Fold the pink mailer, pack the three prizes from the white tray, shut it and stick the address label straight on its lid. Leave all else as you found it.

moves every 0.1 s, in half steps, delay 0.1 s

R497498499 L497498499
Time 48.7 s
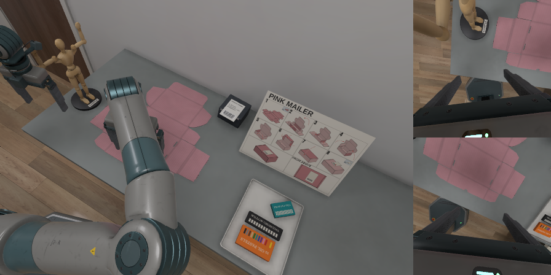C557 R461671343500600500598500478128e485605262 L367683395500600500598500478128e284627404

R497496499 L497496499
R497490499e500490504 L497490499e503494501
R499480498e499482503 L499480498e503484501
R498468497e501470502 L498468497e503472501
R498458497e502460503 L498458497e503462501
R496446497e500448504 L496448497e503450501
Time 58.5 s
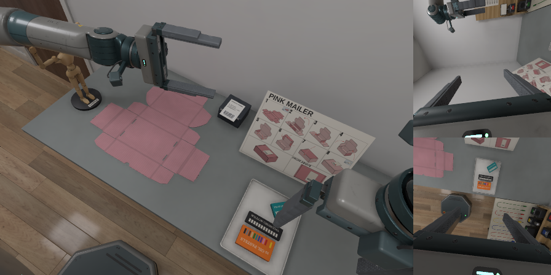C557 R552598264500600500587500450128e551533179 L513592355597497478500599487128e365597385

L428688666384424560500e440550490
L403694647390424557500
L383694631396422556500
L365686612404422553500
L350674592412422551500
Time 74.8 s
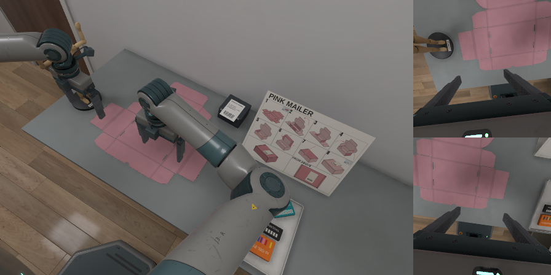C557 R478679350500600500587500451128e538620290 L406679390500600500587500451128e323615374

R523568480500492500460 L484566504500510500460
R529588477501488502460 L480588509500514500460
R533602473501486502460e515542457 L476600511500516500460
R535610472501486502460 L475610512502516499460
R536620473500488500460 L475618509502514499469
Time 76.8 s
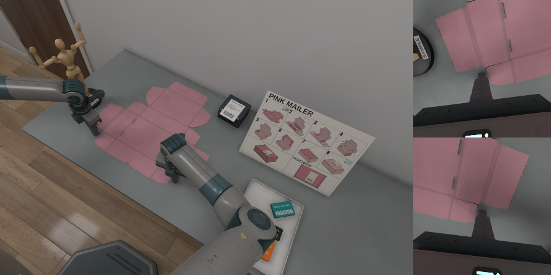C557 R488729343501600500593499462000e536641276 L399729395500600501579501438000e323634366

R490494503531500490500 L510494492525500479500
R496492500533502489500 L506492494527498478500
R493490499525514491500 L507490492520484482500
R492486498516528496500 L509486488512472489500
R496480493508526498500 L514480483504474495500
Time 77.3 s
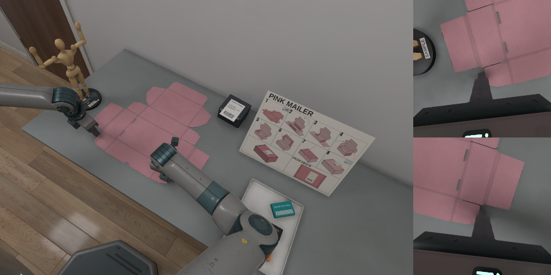C557 R487728344508598517591499459000e537645271 L400728394510598516581501442000e315634361

R499474487 L520474475501482497500
R505466476 L531466462
R505458472 L542458452
R498452476 L549452448
R486452487500500504500e511480508 L554450449e532500517
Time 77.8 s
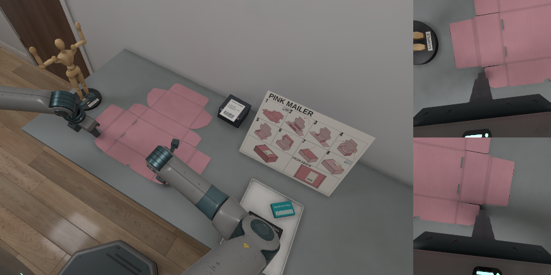C557 R488723341512598518587499450000e539644269 L404723389509598519587501450000e317635361

R468458504490500510500 L560458451488502502500
R450468521481500515500 L568468453477502508500
R430478534472500520500 L579482449468500513500
R416490542470500521500 L590496443466500512500
R418502546478500519500 L583500452475500509500
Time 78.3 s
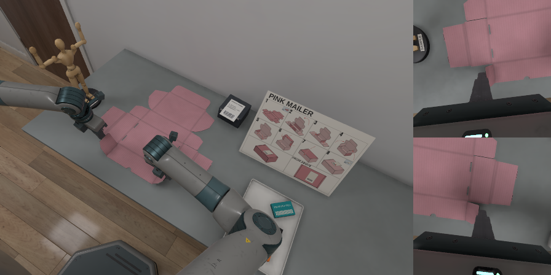C557 R482716342506599510586500450000e537641275 L414716381505599510587501450000e327636366

R420512542490500515500 L577510453483500503500
R429530533499500510500 L567528456491500496500
R440546529504500507500 L557546462494500494500
R457558522e458526514 L542556472
R474560515 L529558482
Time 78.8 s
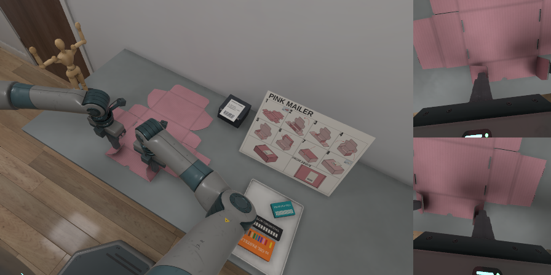C557 R467720350497600501586503449000e525644285 L428720373503600498587497450000e342642367

R486548508502500503500 L517548489
R494532501 L508532493
L504518495
R499502498 L503512496
R504480495 L497490499
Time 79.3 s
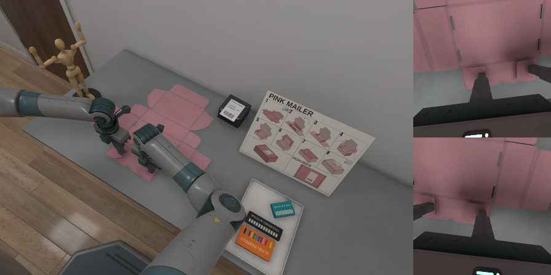C557 R464727352495600503586505450000e521647286 L431726371504600498587495450000e345645365

R511454491499498498500 L490464503
R524436485498500497500 L480444509502500503500e482468517
R538428479496500493500 L467430518505500504500
R563434474496500493500 L450432542506500506500
R590440480496500493500 L437440567504500507500
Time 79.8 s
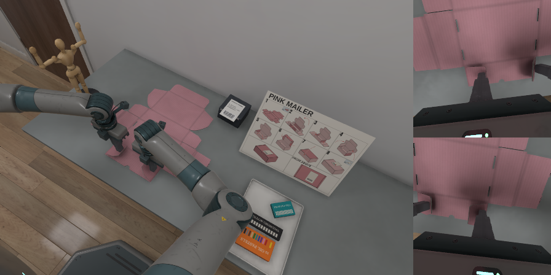C557 R467720351497600502586504450000e525644285 L429720373503600498587497450000e343642367

R614458496497498495500 L440456598503502505500
R625476515496496497500e555456479 L452474616500504504500
R625494543499492498500e535460497 L479494626501508502500
R617506566500490500500 L502506632500510500500
R608514584500488500500 L521514632500512500500
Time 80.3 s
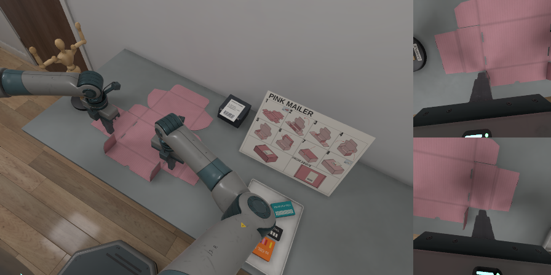C557 R487713351500600500587500451000e535636282 L419713391500600500586500449000e337634370

R603516591500488500500 L529516635502512499500
R601518595502486499500 L534518635503514501500
R598522594502486499500 L534522632503514501500
R588536584 L533534617503512501500
R575548573502492499500 L528548599
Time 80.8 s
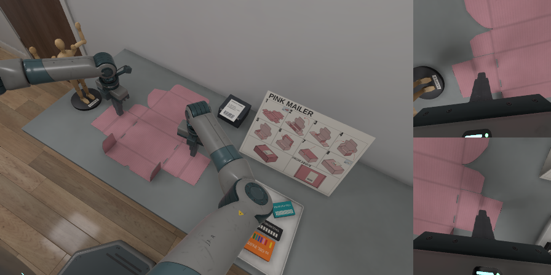C557 R508717369499600499591500459000e532631289 L424716418500600499581499441000e353632374

R555554554 L520554573
R537550537 L514552550504502500500
R522536520 L508536527
R511522508 L504520511
hold
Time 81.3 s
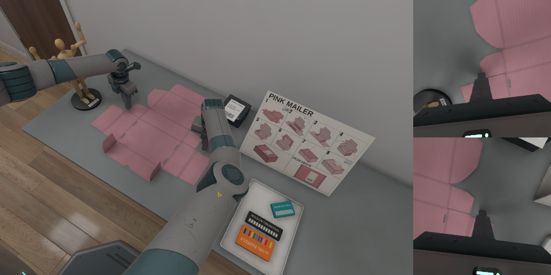C557 R519726380499600499593501462000e518632300 L428727433500600499579499439000e373633373

R500502500
hold
R499498498 L501498497
hold
hold
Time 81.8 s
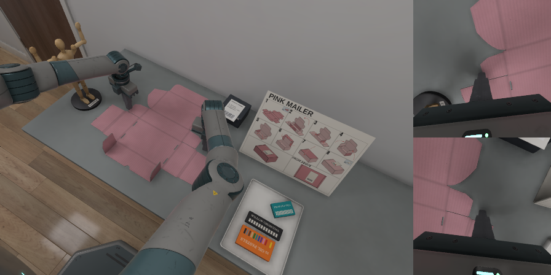C557 R519727381500600500593500462000e517632300 L428727433500600500579500439000e373633373

hold
hold
R497496495 L502496495
L502494495
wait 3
R487494505 L491494509500502500500
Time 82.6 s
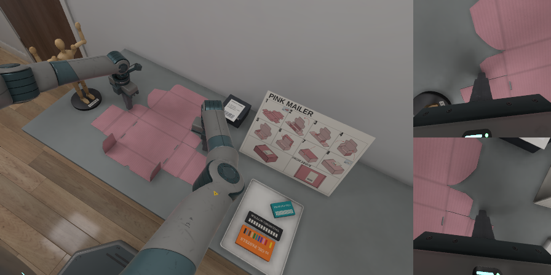C557 R519727381500600500593500462000e517632300 L429727433500600500579500439000e373633373

R477494513502502499500 L484496520
R476504514 L485504522
R484516509 L491516512500502500500
R485516506500502500500 L505514497
R482506508502502499500 L514506488502500499500
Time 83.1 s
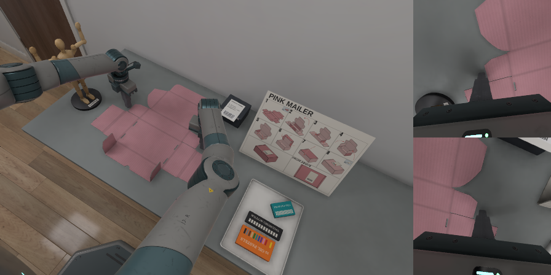C557 R516729383500600500592500462000e512632303 L427728437500600500578500438000e377633373

R485496506511500496500 L514498488510500494500e471506502
R489494504520500491500e549510464 L509494491518500488500
R495492498528500489500e575514445 L505492493525500479500
R492490498533502489500 L505490493526500476500
R491490496525514491500 L506488490520486482500
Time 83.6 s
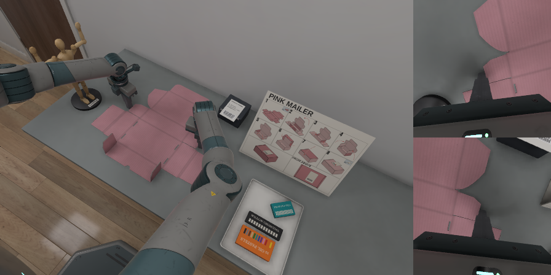C557 R515729385504600508592499461000e518634298 L428729436505600508578501438000e368634373

R488486495516526496500 L508484486512474489500
R491482491509526500500 L513480482505474493500
R496476489 L519476476503482496500
R498466480 L527466467
R498458476501502502500 L535458456
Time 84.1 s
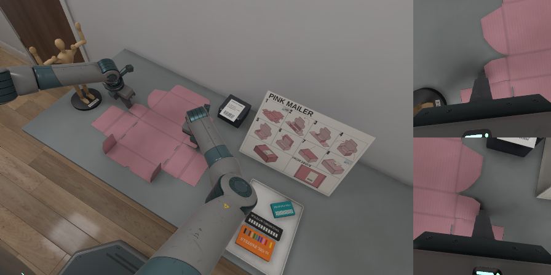C557 R514726383511598518586499450000e526635292 L429726434510598518585501448000e357636372

R493452479 L542452452
R484452488499500503500 L546450451496500497500
R468458504490500508500 L554458454488500502500
R450468521480500513500 L562468454478500510500
R433478535474500519500 L575480449469502515500
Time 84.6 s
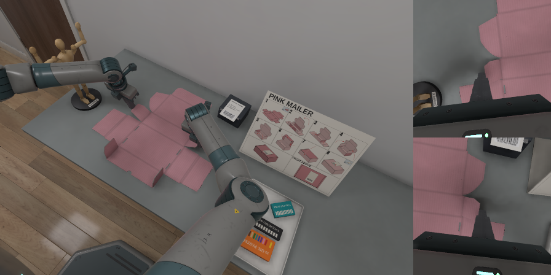C557 R513717381510598516586499448000e528631292 L436717427509598517586501450000e359633374

R418490546471500523500 L586494445467502514500
R417502544478500519500 L582500450474500510500
R419510540490500515500 L576508451483500503500e598496487
R427526534499500510500 L566526454492500498500
R438544528 L556542460495500496500
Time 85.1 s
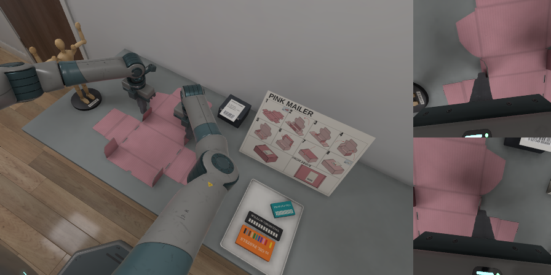C557 R498717390498600501586502448000e508629307 L451717417502600499586498449000e380632372

R454556521505500504500 L544554471497500495500
R471560514 L530560479
R485548506 L517548489
R493532499 L508532493
hold
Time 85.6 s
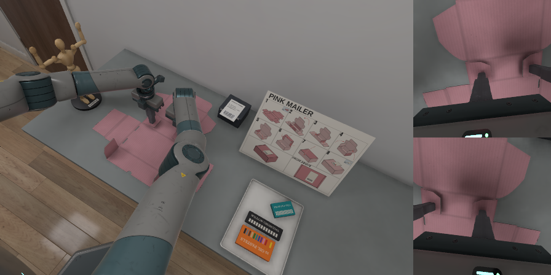C557 R491727394495600502585505448000e494630311 L458727413504600497586495449000e387636368

R498506497 L503508496
R503486494 L497486499
R509460488497498499500e554488486 L490460503
R519434480498500497500e580480483 L478438510502500503500
R524418473498500492500e583472481 L467424518504500507500
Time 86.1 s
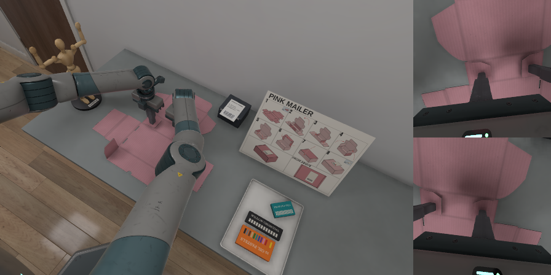C557 R491725394496600502586505449000e500630310 L458725414504600497586495449000e385635370

R503428460501500490500e580486471 L458430532504500507500
R476446454508500489500e574500464 L460446547503500505500
R454464446512500489500 L460456564502500503500
R432476439518500488500 L483470573508500498500
R410484429522500486500 L521488582520500491500
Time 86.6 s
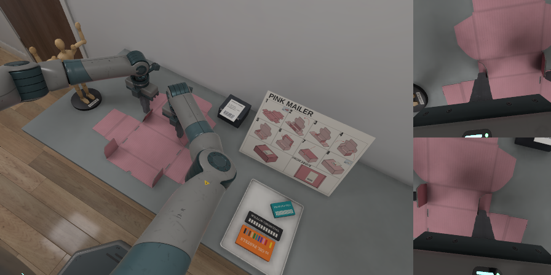C557 R489713387503600507586500449000e516629302 L451713422501600500586499449000e382629374

R389488420525500484500 L546504575527500487500
R377490415530500483500 L547520547526500485500
R372492413531500483500e485542481 L533524523519500489500
R367492414533500482500e467544491 L516518505512500493500
R364494415533500482500e445548501
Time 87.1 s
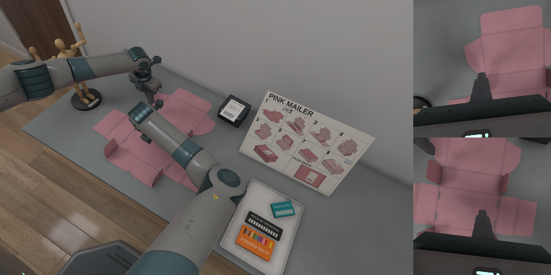C557 R470712373514596523586500449000e519636297 L457715433508599512586500449000e386629373

R363500418533500482500e425556505
R361506424533500482500e404560508
R360512429535500481500e386562509
R357518436535500481500e367562508
R354524444535500481500e352560505
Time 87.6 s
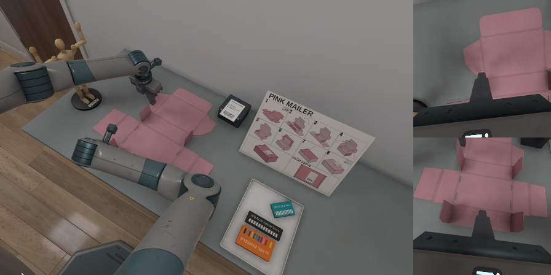C557 R444712358526586544586500449000e504646297 L458716433509598515586500449000e386630372

R357528465531500483500e344550504
R365528495524500486500e347534505
R392522524517500490500e374516508
R436514542
R475506546
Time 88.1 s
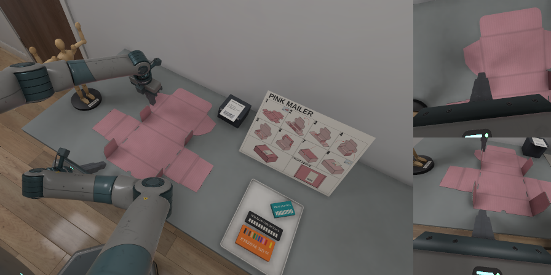C557 R417718353535573559586500448000e475655298 L457716433509598515586500449000e386630372

R496502534
hold
hold
hold
hold
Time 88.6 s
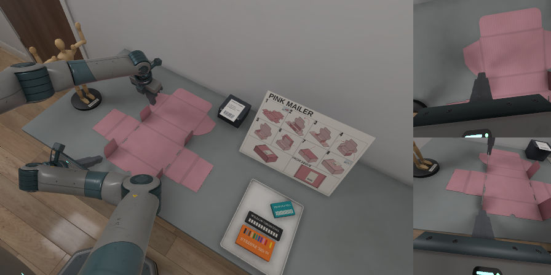C557 R413719360536571560586500449000e470655300 L458716433509598515586500449000e386630372

hold
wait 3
R503500498
hold
hold
hold
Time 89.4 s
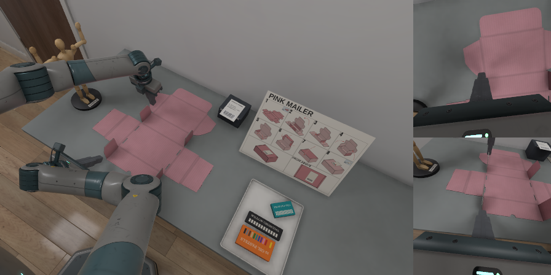C557 R414719360536571560586500449000e470655300 L458716433509598515586500449000e386630372

R504498511 L493498488
R508498523 L486498478500502500500e475500505
R510496526 L484496475
R509494525 L485494474
R512486521 L486488476498500501500
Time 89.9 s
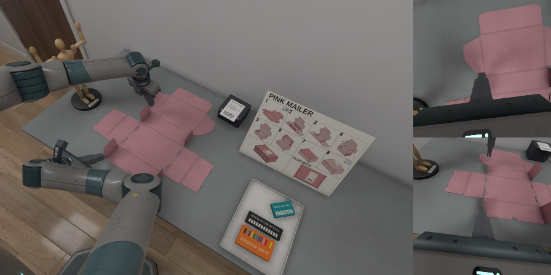C557 R415719363536571560586500449000e470654300 L456716431509598515586500448000e381630373

R516480521 L486480471497500502500
R521470525502502499500 L482472467495500503500
R525466532e518474520 L478470460493500504500
R530464541 L471472452491500505500
R534466550 L468476447490500508500
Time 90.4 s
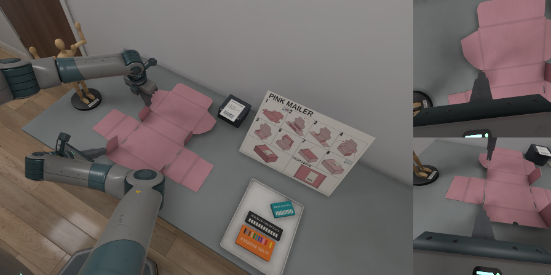C557 R417715367536571560586500448000e472651302 L453711427509599514586500448000e376629374

R539470554 L463482438489500509500
R540476556 L460490433489500509500
R543480556e524472519 L457502428488500507500
R544484558 L457512428488500507500
R545494560 L460522433490500506500
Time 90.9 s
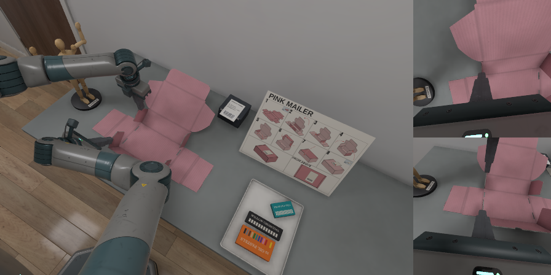C557 R423709377536571560585500448000e476646306 L447706416505599509586500448000e367629376

R543504556500500500500 L464530440490500506500
R536510549 L472534449491500505500e480514493
R529514536 L478534460493500504500
R519514522 L483528469
R510514510 L484524472
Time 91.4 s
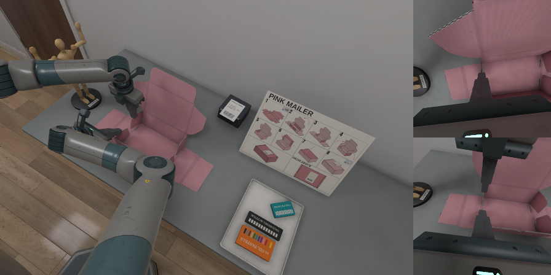C557 R430709387537571561585500448000e479643308 L441709406503600504586500448000e360631375

R505514502 L483520470
L482518464
L480516461
L482514460
L486510467
